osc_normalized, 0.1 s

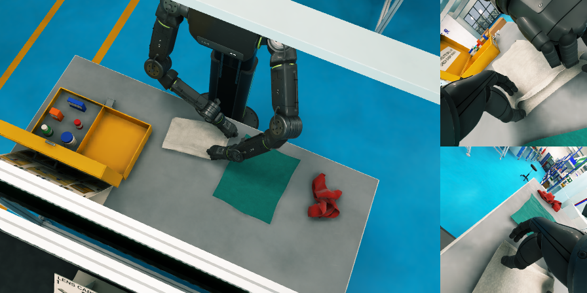R 245 120 23, 0 -4 -100, -4 100 -4, 39, tips 13 14 105, 20 65 105, 5 65 105, -8 34 55, -18 34 49. L 373 122 24, 0 -4 -100, -4 100 -4, 38, tips 12 -14 105, 20 -65 105, 5 -65 105, -8 -34 55, -18 -32 50. Base. Camera 1054 310 1894, -36 -10 -93, -40 92 6

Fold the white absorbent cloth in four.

[0.002, 0.019, 0.050, 0.000, 0.000, 0.000, -0.17, 0.000, 0.000, 0.000, 0.000, 0.000, 0.000, 0.000, 0.000, 0.000, 0.000, 0.000, 0.000, 0.000, 0.000, 0.000, 0.002, 0.018, 0.051, 0.000, 0.000, 0.000, -0.18, 0.000, 0.000, 0.000, 0.000, 0.000, 0.000, 0.000, 0.000, 0.000, 0.000, 0.000, 0.000, 0.000, 0.000, 0.000, 0.000, 0.000, 0.000]
